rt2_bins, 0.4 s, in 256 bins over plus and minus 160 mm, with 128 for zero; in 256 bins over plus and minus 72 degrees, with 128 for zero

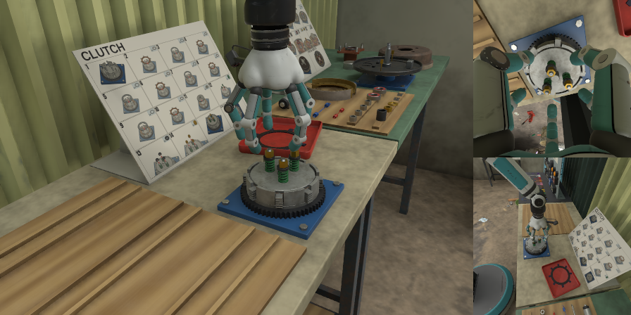R 590 -20 130, 0 0 -100, -97 -24 0, 90, tips 0 -53 147, 50 -16 146, 31 43 146, -31 43 146, -50 -16 146. Camera 331 532 398, 46 -76 -45, -87 -49 -6

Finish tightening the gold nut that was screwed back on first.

0 94 129 167 128 127 160 111 128 128 128 128 128 128 128 128 128 128 128 128 128 128 128
